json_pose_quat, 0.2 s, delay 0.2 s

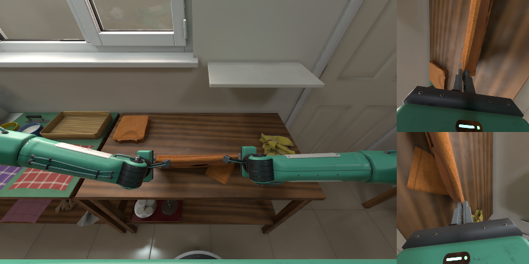R 537 -187 122, 71 1 -70, 70 0 71, 3. L 521 196 116, 70 0 -72, -72 0 -70, 4. Base. Head 0 45. Camera 136 0 680, 70 0 -71, 0 -100 0
{"right": {"position": [0.537, -0.187, 0.122], "rotation": [0.271, 0.650, 0.654, 0.275], "gripper": 0.003}, "left": {"position": [0.521, 0.196, 0.116], "rotation": [0.267, -0.654, 0.656, -0.267], "gripper": 0.004}, "base": [0.000, 0.000, 0.000], "head": [0.000, 0.785]}

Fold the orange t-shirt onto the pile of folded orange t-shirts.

{"right": {"position": [0.536, -0.187, 0.121], "rotation": [0.271, 0.650, 0.656, 0.272], "gripper": 0.000}, "left": {"position": [0.520, 0.196, 0.115], "rotation": [0.265, -0.655, 0.656, -0.266], "gripper": 0.007}}
